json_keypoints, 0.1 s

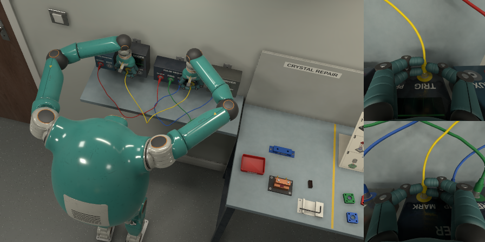R 498 -261 89, -1 0 -100, -4 100 0, 3, tips 0 -11 129, 12 7 130, -12 9 131. L 496 59 89, 2 0 -100, 8 100 0, 3, tips 0 11 129, 12 -9 129, -12 -10 130. Base. Camera -660 -397 1650, 52 7 -85, 23 -97 6
{"right": {"points": [499.1, -261.2, 209.1, 498.6, -272.4, 89.1, 497.7, -249.8, 89.1], "thumb": [0.0, -11.3, 128.7], "index": [11.5, 7.5, 129.8], "middle": [-11.5, 9.3, 130.9]}, "left": {"points": [494.1, 58.9, 208.9, 496.9, 70.3, 89.0, 495.2, 47.7, 88.9], "thumb": [0.0, 10.6, 128.8], "index": [11.5, -8.6, 129.4], "middle": [-11.5, -9.8, 130.1]}, "base": [0.0, 0.0, 0.000]}

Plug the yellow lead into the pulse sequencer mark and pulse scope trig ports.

{"right": {"points": [510.6, -261.7, 208.1, 510.6, -271.6, 88.1, 509.8, -251.6, 88.1], "thumb": [0.0, 10.7, 111.2], "index": [11.5, -11.4, 117.0], "middle": [-11.5, -11.4, 117.2]}, "left": {"points": [505.8, 59.0, 207.4, 508.8, 69.0, 87.5, 507.4, 49.0, 87.5], "thumb": [0.0, -11.3, 111.1], "index": [11.5, 9.3, 117.9], "middle": [-11.5, 9.3, 117.1]}}
